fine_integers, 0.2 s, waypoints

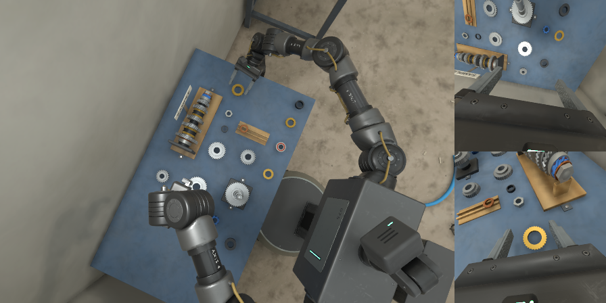R 594 -423 53, 13 76 -64, 98 -17 0, 74. L 572 95 404, 0 0 -100, 0 100 0, 110. Camera 467 -16 1231, 5 -10 -99, -91 -41 0
59372,-42312,5256,-18664,-15636,-8725,7400,57153,9540,40385,-6,31415,11,11000

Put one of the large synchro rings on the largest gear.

59557,-42617,5212,-18778,-15667,-8742,7400,57141,9580,40387,-12,31418,6,11000
